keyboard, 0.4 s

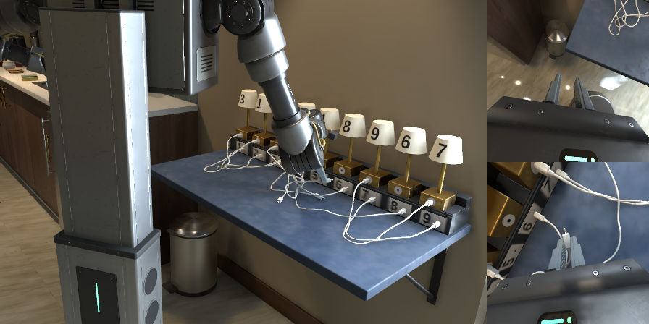R 284 518 1345, 44 90 -5, -12 0 -99, 12. L -460 404 1502, 37 82 44, 77 0 -64, 25. Base. Camera 604, 1 33 94, 100 -3 0

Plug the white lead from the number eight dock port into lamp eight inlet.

R> d6 r3 w14 q17 j2 x5
